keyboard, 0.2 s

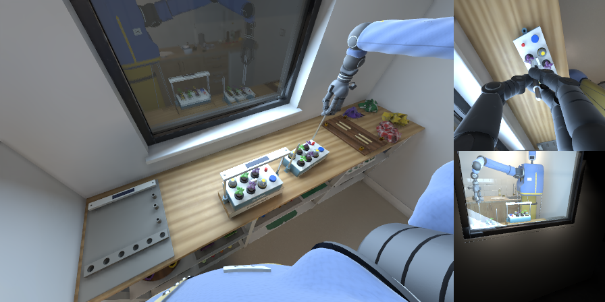R 558 512 765, -1 100 -1, 6 -1 -100, 0, tips 0 -5 175, 15 7 177, -15 6 177. Base. Camera 885, 0 74 68, 100 1 0

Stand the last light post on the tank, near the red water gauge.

> d46 f2 w17
